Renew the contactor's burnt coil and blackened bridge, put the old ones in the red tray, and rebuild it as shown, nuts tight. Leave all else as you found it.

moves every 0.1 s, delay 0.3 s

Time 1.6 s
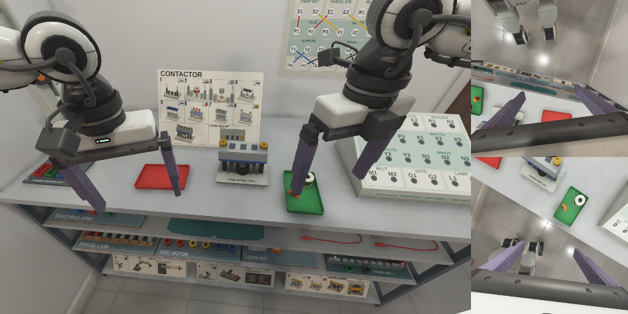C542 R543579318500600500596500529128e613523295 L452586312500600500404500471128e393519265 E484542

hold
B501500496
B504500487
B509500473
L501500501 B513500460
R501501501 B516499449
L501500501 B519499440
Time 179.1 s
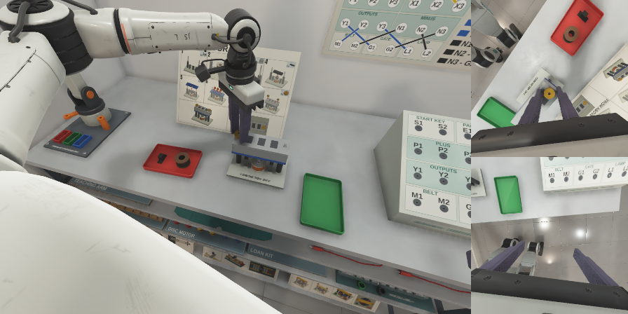C550 R591577261500600500588500452128e624521195 L500605359500600500447500585037e430533333 E529549

L500500500500451500500
L500500500500448500500
L500500500500447500500e499495499
L500500500500446500500
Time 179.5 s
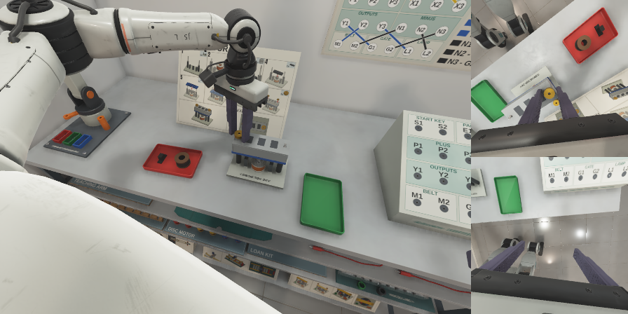C550 R591577261500600500588500452128e624521195 L500605359500600500414500551037e430533333 E529549

L500499500500446500500
L500499500500447500500
L500500500500447500500
L500500500500446500500e501497500
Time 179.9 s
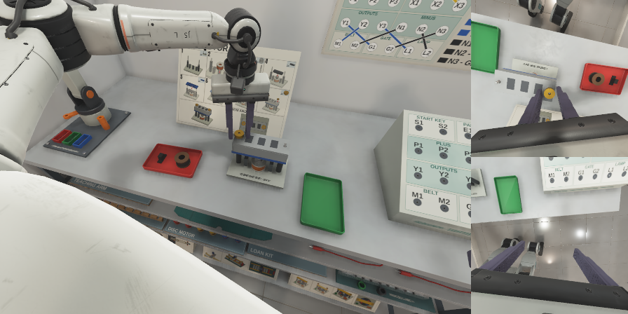C550 R591576261500600500588500452128e624521195 L500605359500600500404500472037e430531333 E529549

L500500500500446499500
L500500500500447499500
L500501500500447500500
L500500500500446500500e502496500
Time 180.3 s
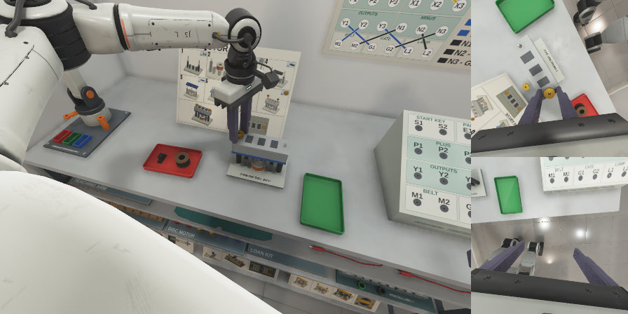C550 R591577261500600500588500452128e624521195 L500605359500600500455500411037e430530333 E529549

L500500500500446500500
L500500500500447500500
L500500500500447500500e500495499
L500500500500446500500
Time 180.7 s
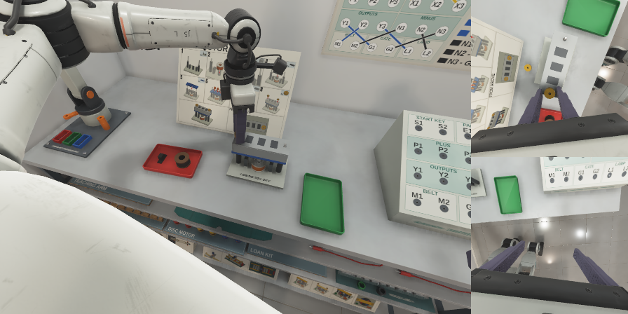C550 R591577261500600500588500452128e624521195 L500605359500600500543500410037e430529333 E529549

L500499500500446500500
L500500500500447500500
L500500500500447500500
L501500500500446500500e500495499
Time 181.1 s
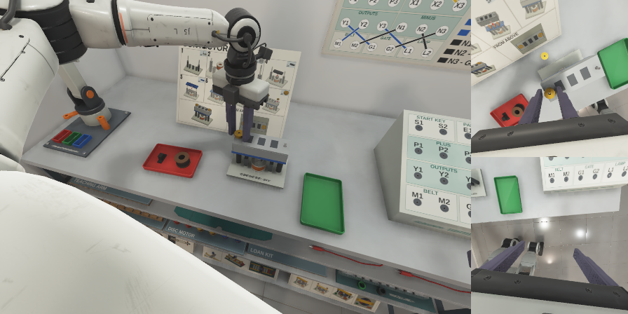C550 R591576261500600500588500452128e624521195 L500605359500600500595500470037e430528333 E529549

L501500500500446500500
L500500500500447500500
L500500500500447500500
L500500500500448500463
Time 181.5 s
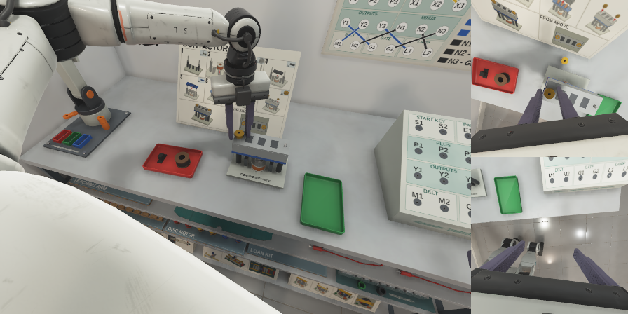C550 R591577261500600500588500452128e624521195 L500605359500600500587500549037e431526333 E529549

L500500500500458500500e501494499
L500500499500470500500
L500500500500484500500
L500500500
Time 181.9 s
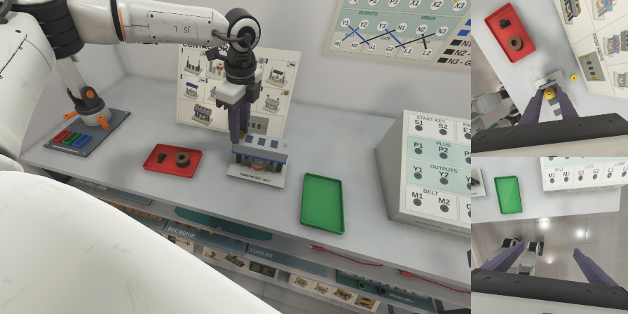C550 R591577261500600500588500452128e624521195 L500605359500600500541500591037e431525332 E529549

hold
hold
hold
hold
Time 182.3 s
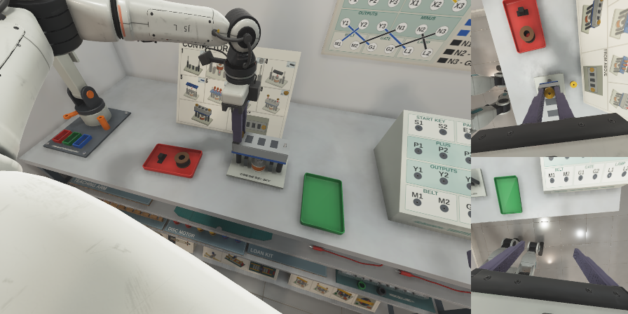C550 R591577261500600500588500452128e624521195 L500605358500600500528500596027e431524332 E529549

L500500500500519500500
L500500500500539500500
L500500500500550500500
L500500500500554500500
L500500500500556500500
L500500501500557500500e500501500
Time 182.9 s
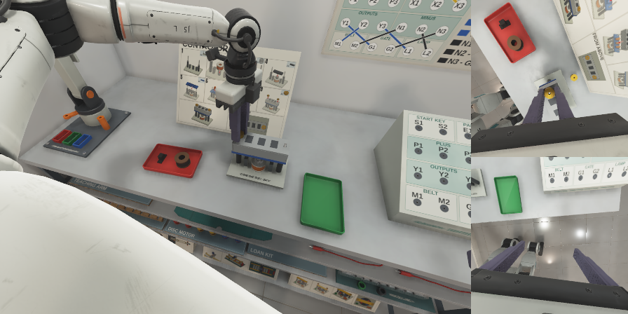C550 R591577261500600500588500452128e624521195 L500605358500600500577500564027e430526333 E529549

L500500501501557500500
L500500501501556500500
L500500501500556500500
L500500501500557500500
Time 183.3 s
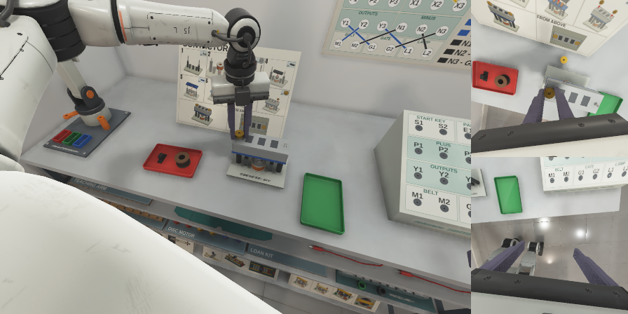C550 R591576261500600500588500452128e624521195 L500605358500600500600500494027e430527333 E529549

L500500501501557500500e500499500
L500500501501556500500
L501500500501556500500
L501500500501556500500
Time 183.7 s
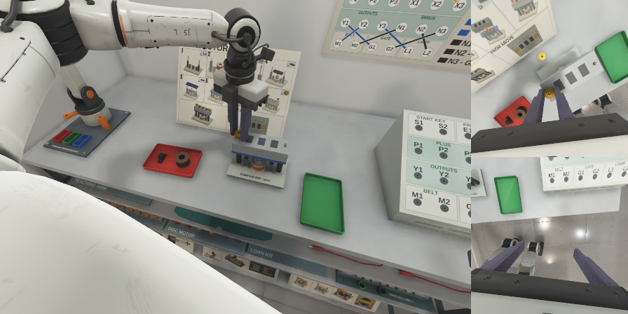C550 R591576261500600500588500452128e624521195 L500605358500600500561500420027e430528333 E529549

L501500500501557500500
L501500500500557500500
L501500500500557500500
L501500500500557500500e500500500
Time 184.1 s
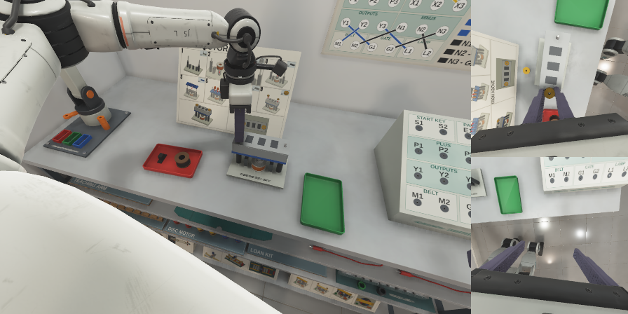C550 R591577261500600500588500452128e624521195 L500605358500600500480500402027e430530333 E529549

L500500500500558500500
L500500501500558500500
L500500501501557500500
L500500501501555500500
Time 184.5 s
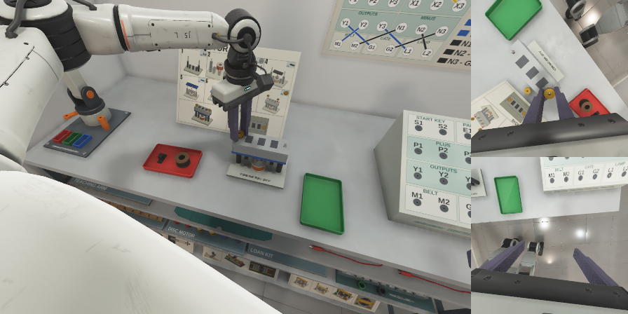C550 R591577261500600500588500452128e624521195 L500605358500600500413500451026e430531333 E529549

L500500499500545500500
L500500499500532500500e501498500
L500500500500518500500
hold
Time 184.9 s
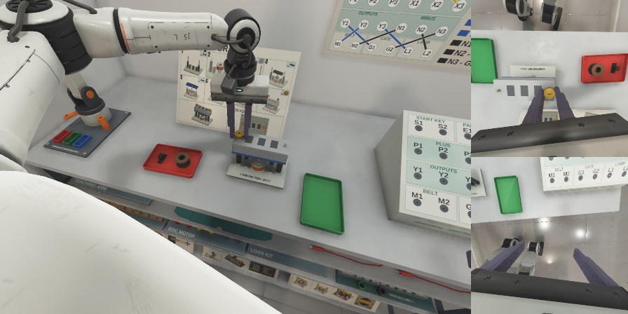C550 R591577261500600500588500452128e624521195 L500605359500600500403500526027e429533333 E529549

hold
L500500500500510500500
L500500500500520500500
L500500500500515500500
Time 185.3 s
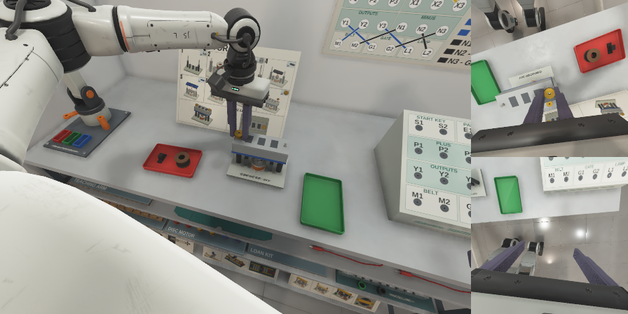C550 R591576261500600500588500452128e624521195 L500605358500600500410500543025e429532333 E529549

hold
hold
L500500500500503500514
hold
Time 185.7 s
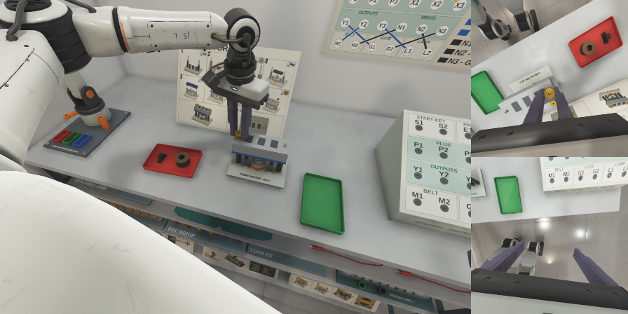C550 R591576261500600500588500452128e624521195 L500605359500600500417500556025e429532333 E529549

hold
hold
hold
hold
hold
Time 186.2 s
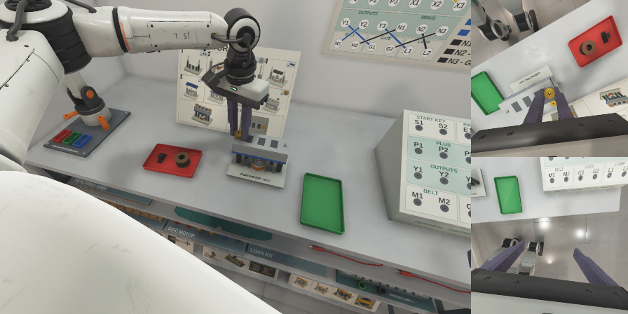C550 R591576261500600500588500452128e624521195 L500605359500600500418500557039e429532333 E529549

hold
L500491500
L501484502
L507485510500498500500
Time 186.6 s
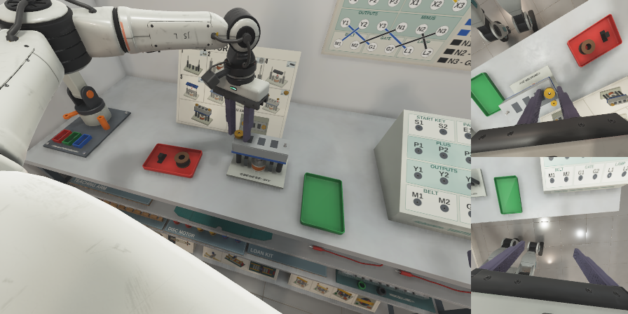C550 R591576261500600500588500452128e624521195 L500605358500600500418500558039e429532333 E529549

L513493520500496501503
L520505530500492501500
L523517535500489500505
L521530532500487500500
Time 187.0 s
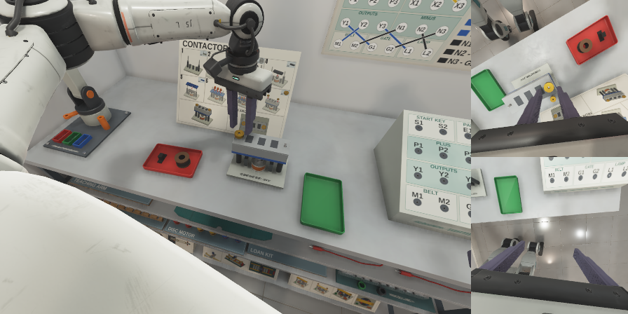C550 R591576261500600500588500452128e624521195 L504600365500600500416500554039e434530334 E529549

L517542525501486500500
L512550518502487500500
L507551512502488499500
L503541506501491499500
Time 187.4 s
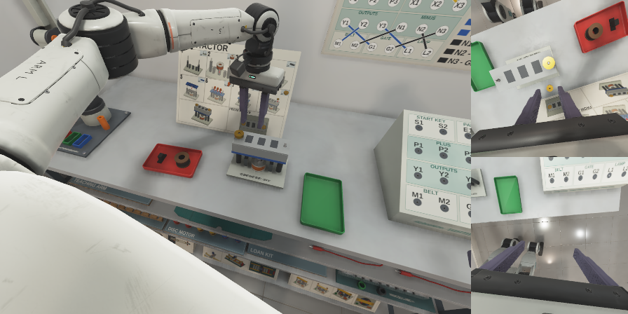C550 R591576261500600500588500452128e624521195 L512612376499600499408500539044e451537335 E529549

L501527502
L500513501501499500500
hold
L500501500
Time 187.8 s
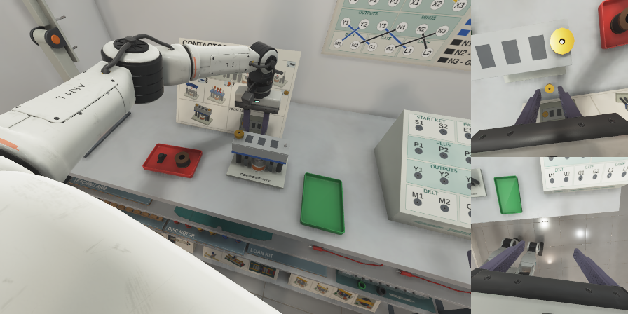C550 R591576261500600500588500452128e624521195 L514630379500600499404500527044e457546333 E529549

hold
L500502500
L500507500
L500513500
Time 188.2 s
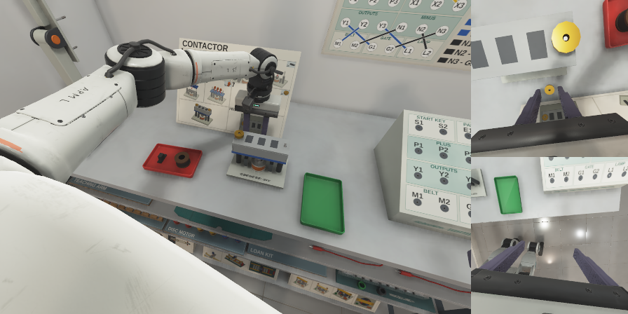C550 R591576261500600500588500452128e624521195 L514630380500600500404500527044e457547333 E529549

L500514500
L500511500
L500506499
L500502500
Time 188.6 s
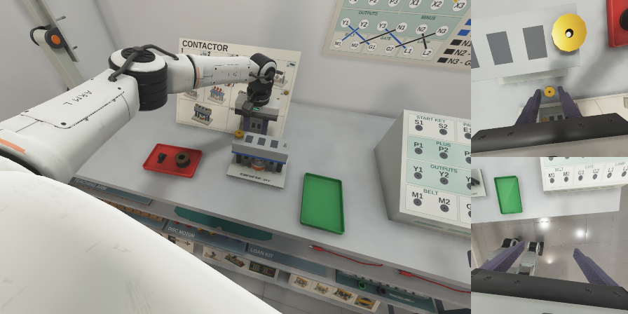C550 R591576261500600500588500452128e624521195 L514635380500600500404500527044e458549333 E529549

hold
L500500500500500500460
L500500500500500500460
L500500500500499500460
hold
L500500500500500500500
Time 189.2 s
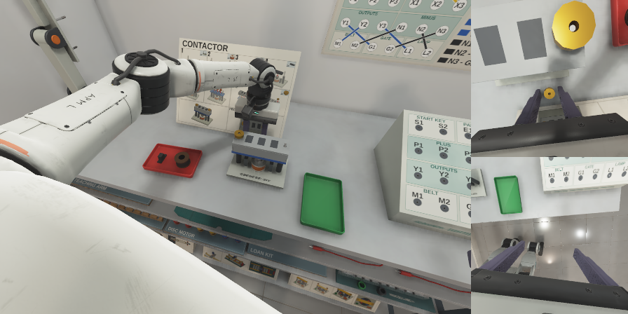C550 R591576261500600500588500452128e624521195 L514636380500600500404500527044e458550333 E529549

L500500500500500500474
hold
hold
hold
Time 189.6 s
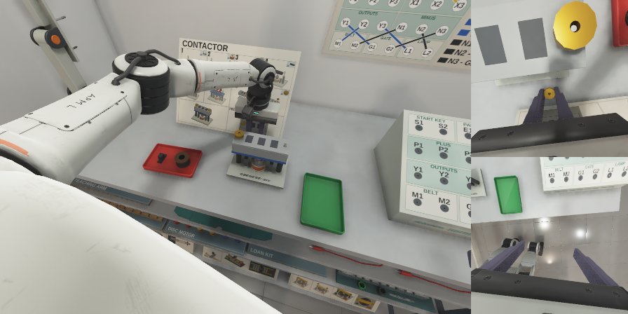C550 R591576261500600500588500452128e624521195 L514636380500600500403500526025e458550333 E529549

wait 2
L500489500500496500500
L500479499500489500500
L501475498500477500500
L501476498500464500500e497484502
L502479498500457500500e498485501
L502482497500455500500e499488501
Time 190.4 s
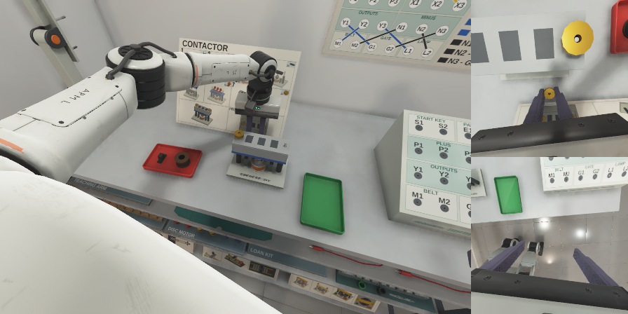C550 R591576261500600500588500452128e624521195 L514629379500600500400500508025e456546334 E529549

L502483496499454500500
L502482496499454499500
L503483495500454499500
L504483494500454500500
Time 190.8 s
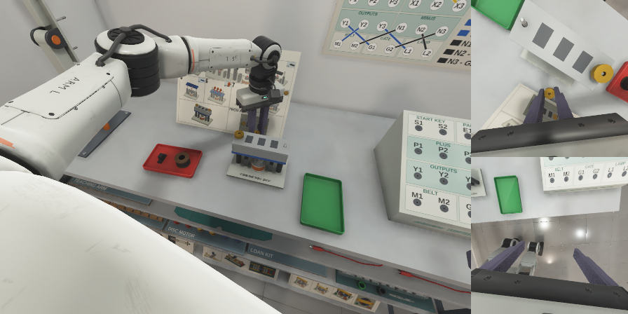C550 R591577261500600500588500452128e624521195 L515620378500600500423500436025e455541334 E529549

L504483494500453500500
L504484493500453500500
L504485493500454500500
L505485492499454500500
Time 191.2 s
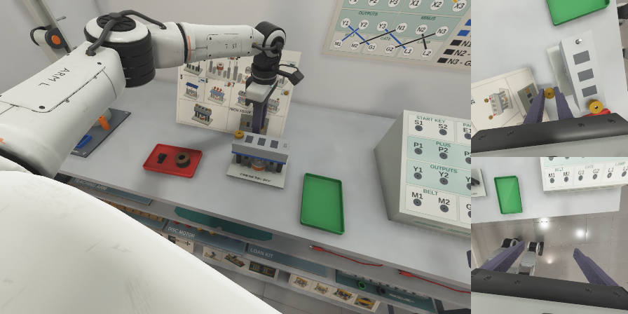C550 R591577261500600500588500452128e624521195 L516613375500600500474500403025e454537334 E529549

L506485491499454500500
L506485491500454500500e502488499
L505486490500453500500e502486499
L506487490500453500500
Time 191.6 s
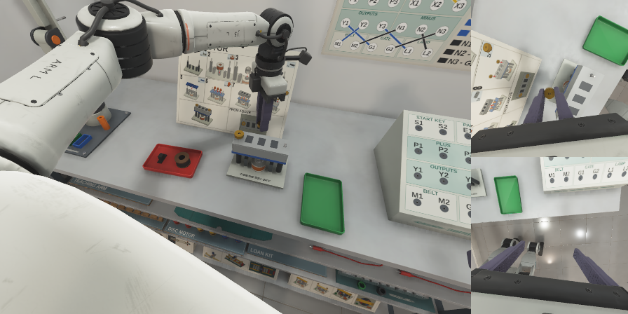C550 R591577261500600500588500452128e624521195 L518607372500600500543500410025e454533334 E529549

L506488490500454500500
L507488489500454500500
L507487488500453500500
L507488488500453500500
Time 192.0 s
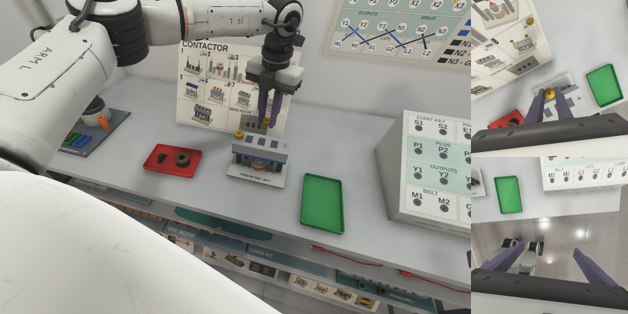C550 R591577261500600500588500452128e624521195 L521601368500600500591500459025e454528333 E529549

L508489488499454500500
L508491487499454500500
L508491487500454500500
L508491486500454500500
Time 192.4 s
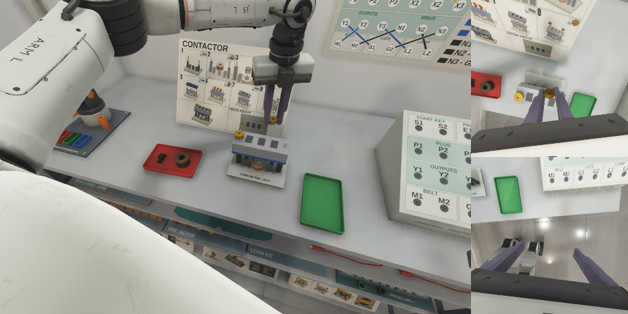C550 R591577261500600500588500452128e624521195 L524596362500600500596500528025e456524332 E529549

L508491485500454500500e507487496
L510492485500457500500e507487495
L510493484499466500500e508491496
L510496483499477500500
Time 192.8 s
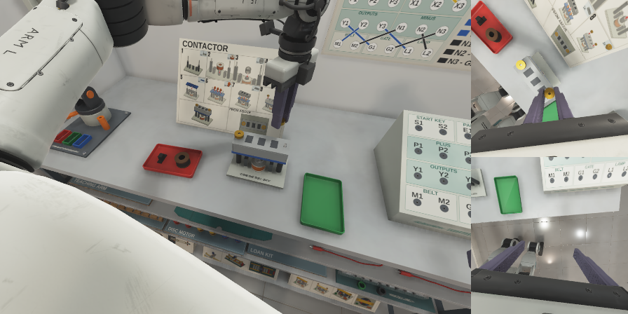C550 R591577261500600500588500452128e624521195 L529591356500600501548500588025e458519331 E529549

L507502488500488500500
L503507494
L501506498
L500502500
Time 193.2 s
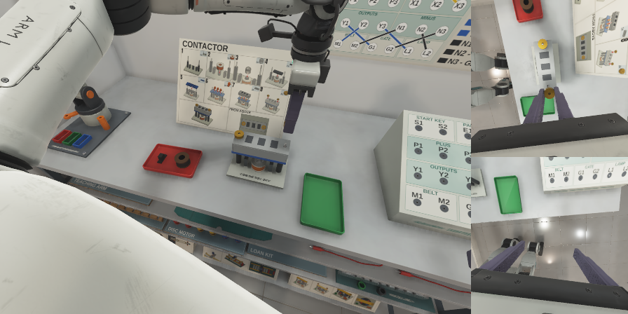C550 R591577261500600500588500452128e624521195 L532591350500600500520500598025e460516329 E529549

L500500500500499500500
hold
hold
L499505500500495500500
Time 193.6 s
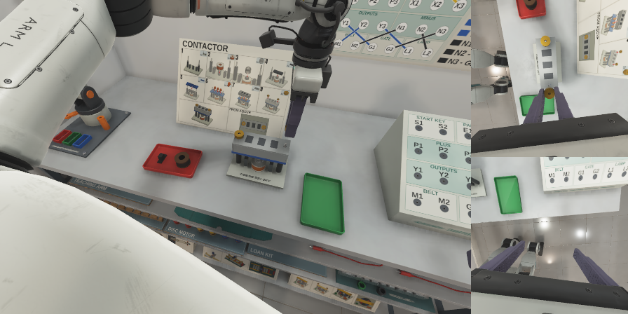C550 R591577261500600500588500452128e624521195 L532592350500600500520500598025e460517330 E529549

L498511500500489500500
L498518500500492500500
L500522500
L500519500
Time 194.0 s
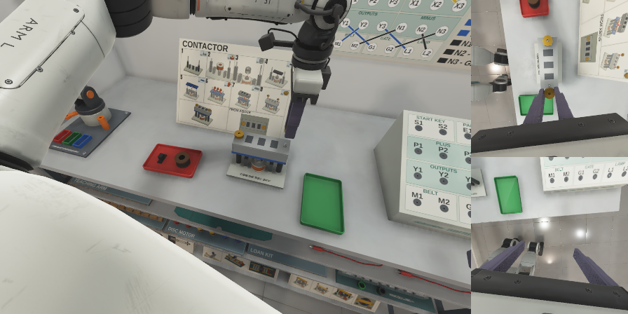C550 R591577261500600500588500452128e624521195 L532594349500600500511500599025e460517330 E529549

L500513500
L500509500
L500507500
L500504500
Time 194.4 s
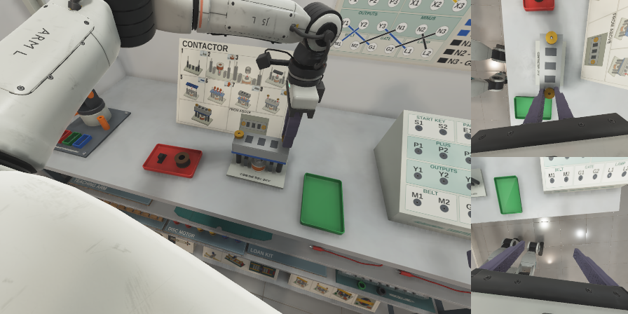C550 R591577261500600500588500452128e624521195 L532602349500600500509500600025e460521331 E529549

L500503500
hold
hold
hold
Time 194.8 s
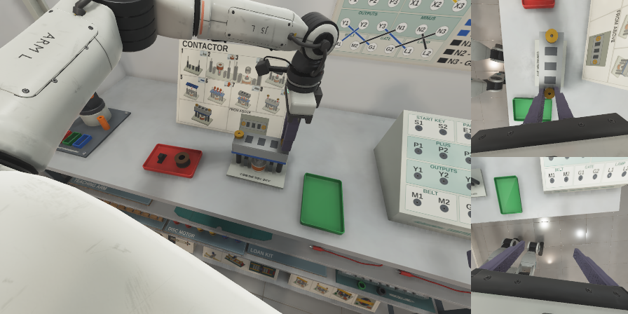C550 R591577261500600500588500452128e624521195 L532604350500600500509500600025e461522331 E529549

L500501500500519500500
L500501500500539500500
L500501500500550500500
L500501500500555500500
L500501500500557500500
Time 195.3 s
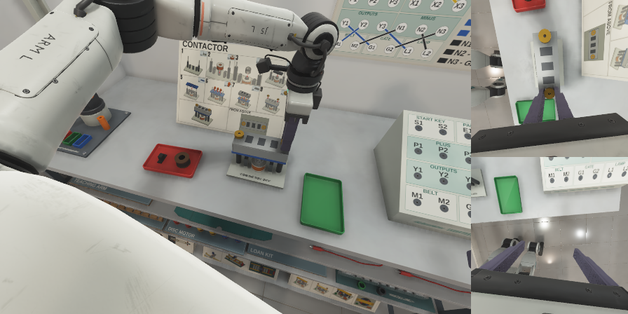C550 R591577261500600500588500452128e624521195 L532604350500600500546500589025e460523331 E529549

L500501500500557500500
L500501500500557500500
L500501500500557500500
L500501500500557500500e498501500
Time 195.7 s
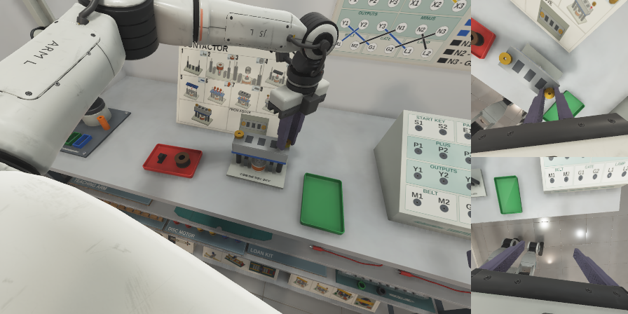C550 R591577261500600500588500452128e624521195 L532604350500600500594500534025e460526332 E529549

L500501500500557500500
L500501500500557500500
L500501500500556500500
L500501500500556500500
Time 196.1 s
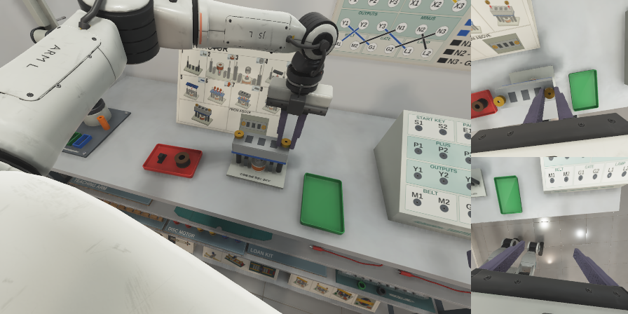C550 R591577261500600500588500452128e624521195 L532604350500600500581500441025e459527332 E529549

L500501500500557500500
L500501500500557500500
L500501500500557500500
L500501500500557500500
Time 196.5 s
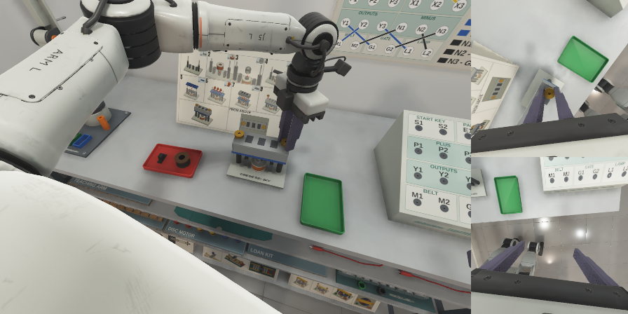C550 R591577261500600500588500452128e624521195 L532604349500600500519500402025e459529333 E529549

L500501500500557500500
L500501500500557500500e500500500
L500501500500557500500
L500501500500557500500
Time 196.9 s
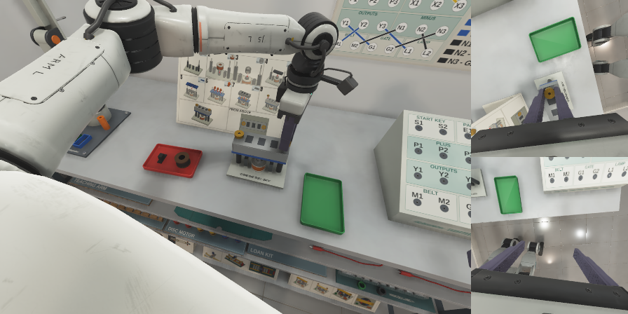C550 R591577261500600500588500452128e624521195 L532604350500600500437500422025e459531333 E529549

L500501500500557500500
L500501500500557500500
L500501500500557500500
L500501500500557500500
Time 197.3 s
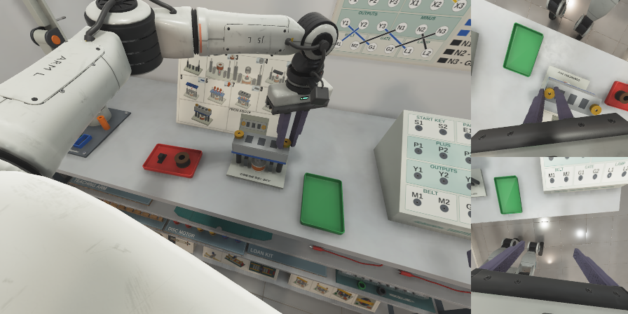C550 R591577261500600500588500452128e624521195 L532604350500600500400500508025e459532333 E529549

L500501500500554500512
L500501500500543500500
L500501500500531500500
L500501500500517500500
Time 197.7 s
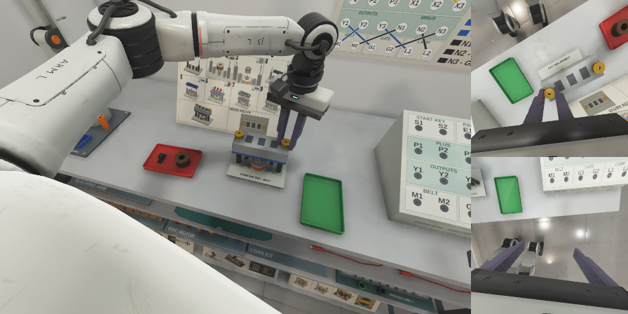C550 R591577261500600500588500452128e624521195 L532605350500600500432500573025e459534333 E529549

hold
hold
hold
hold
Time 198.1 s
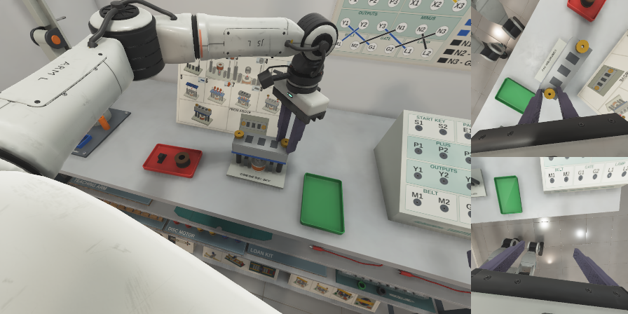C550 R591577261500600500588500452128e624521195 L532605349500600500457500590037e459534333 E529549

hold
L500500500500480500500
L500500500500460500500e501496500
L500500500500450500500
L500499500500446500500
L500500500500444500500
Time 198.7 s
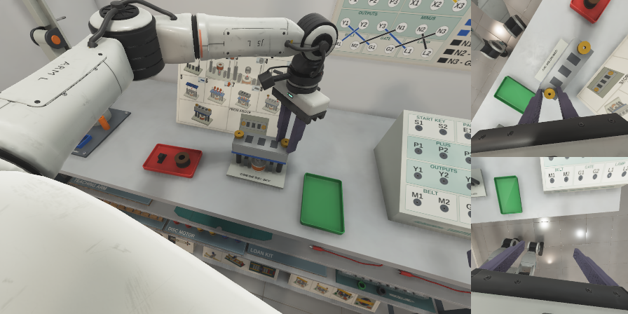C550 R591577261500600500588500452128e624521195 L532605349500600500432500573037e459534333 E529549

L500500500500443500500
L500500500500443500500e500495499
L500500500500444500500
L500499500500444499500
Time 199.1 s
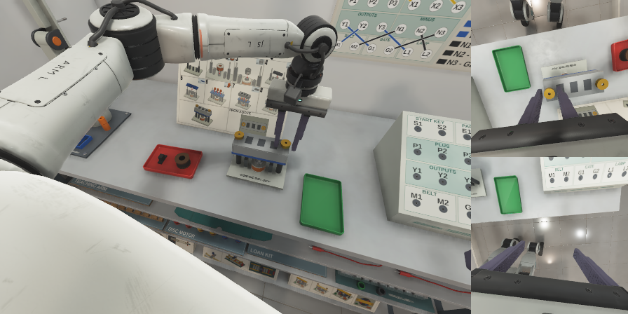C550 R591578261500600500588500452128e624521195 L532606350500600500400500509037e459534333 E529549

L500499500500443499500
L500500500500443500500
L500500500500444500500
L500500500500444500500e501493499
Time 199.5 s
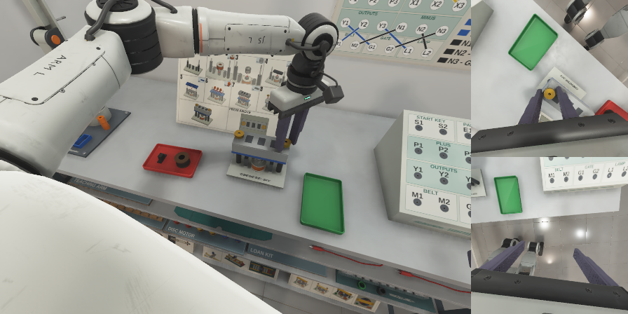C550 R591576261500600500588500452128e624521195 L532605350500600500428500430037e458531333 E529549

L500500500500443500500
L501500500500443500500
L500500500500443500500
L500500500500444500500
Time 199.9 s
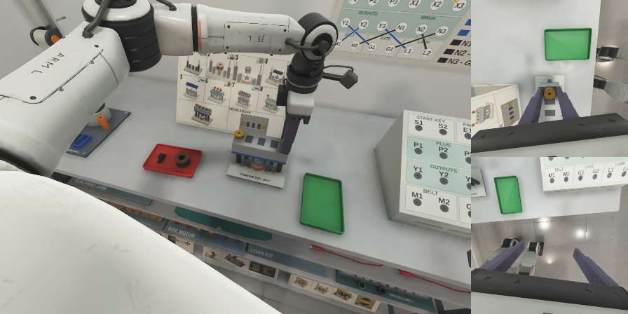C550 R591577261500600500588500452128e624521195 L532605349500600500506500400037e459529333 E529549

L500500500500444499500
L500500500500443500500
L499500500500443500500
L500500500500444500500
